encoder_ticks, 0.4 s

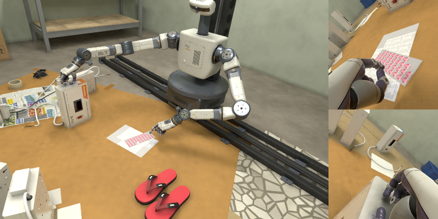R joints 72 43 -58 45 70 -44 -4, 786 -460 293, 22 0 -97, 97 0 22, 9, tips 18 29 106, 18 64 108, 7 43 74, -10 40 66, -21 39 60. L joints 35 42 -74 103 18 -33 38, 490 75 49, 15 -14 -98, -75 63 -20, 0, tips 33 -78 95, 29 -109 122, 5 -40 64, -10 -38 59, -22 -38 55. Torso joints 17. Base. Camera 1329 776 962, -65 -53 -55, -67 74 7
2865,2533,1391,2557,2840,1546,2007,9,18,29,106,18,64,108,7,43,74,-10,40,66,-21,39,60,2449,2530,1201,3224,2253,1670,2483,0,33,-78,95,29,-109,122,5,-40,64,-10,-38,59,-22,-38,55,17,0,0,2048

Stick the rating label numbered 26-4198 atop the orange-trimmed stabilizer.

2862,2527,1407,2512,2868,1555,1949,11,18,28,106,18,64,108,7,43,74,-10,40,65,-21,39,59,2450,2530,1200,3224,2254,1669,2482,0,33,-78,94,29,-109,121,5,-39,65,-10,-38,59,-22,-38,55,17,0,0,2048
